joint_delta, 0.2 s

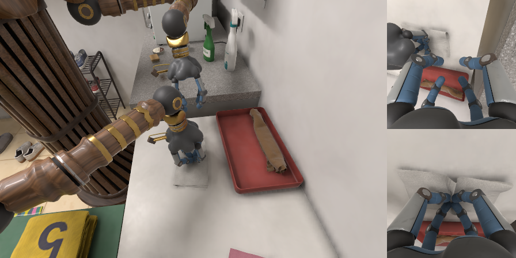R joints 39 79 -96 110 68 -81 3, 674 -89 836, 19 5 -98, 33 94 12, 10, tips 0 -16 173, 14 0 172, 0 14 172, -13 0 172. L joints 47 92 -92 125 79 -71 60, 615 76 959, 24 -24 -94, -90 30 -31, 59, tips 0 40 178, 40 0 179, 0 -39 179, -39 0 179. Torso joints 252. Base. Camera 834 -444 1419, -26 62 -74, 94 33 -5

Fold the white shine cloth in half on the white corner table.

R502499499502499500501490t500505498i491500495m500491495r509500495 L500500500500500500500501t500500500i500500499m500500500r500500500 B500500500
